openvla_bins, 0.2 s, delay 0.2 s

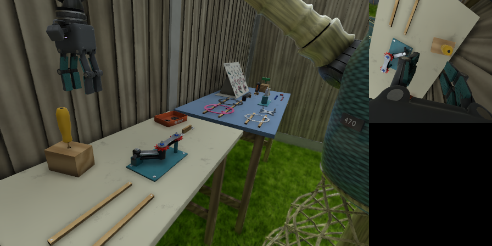R -277 -103 509, -5 92 38, -95 -17 28, 60. Camera 369, 6 -92 -38

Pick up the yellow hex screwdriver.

113 134 126 129 124 126 138
